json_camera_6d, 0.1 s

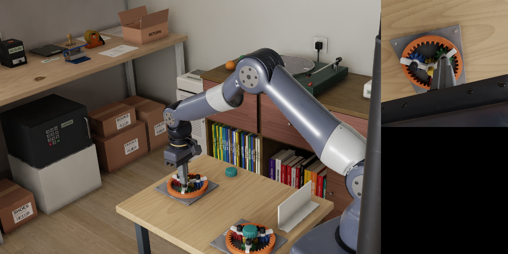R -21 164 1566, 7 90 42, -61 37 -70, 0. Base. Camera 1670, -7 -90 -43
{"arm": {"position": [-0.021, 0.164, 1.566], "rotation": [0.789, 0.210, -0.578, -0.611, 0.375, -0.698], "gripper": 0.000}, "base": [0.000, 0.000, 0.000]}

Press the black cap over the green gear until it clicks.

{"arm": {"position": [-0.019, 0.173, 1.569], "rotation": [0.789, 0.211, -0.577, -0.611, 0.374, -0.698], "gripper": 0.000}, "base": [0.000, 0.000, 0.000]}
